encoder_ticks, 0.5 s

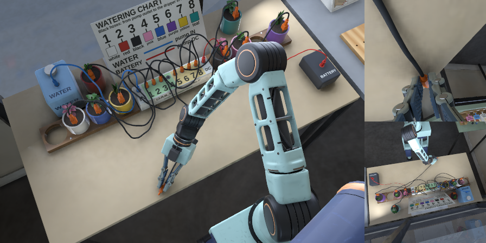R joints 18 64 27 115 24 34 -146, 319 211 28, -39 59 -71, -84 -55 0, 12. Torso joints 436. Base. Camera 47 268 1200, 36 -18 -92, -45 -89 -1
2251,2771,2352,3353,2317,2431,389,12,436,0,0,2048

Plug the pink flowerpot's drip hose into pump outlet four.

2098,2479,2295,3395,2239,2507,543,7,435,0,0,2048
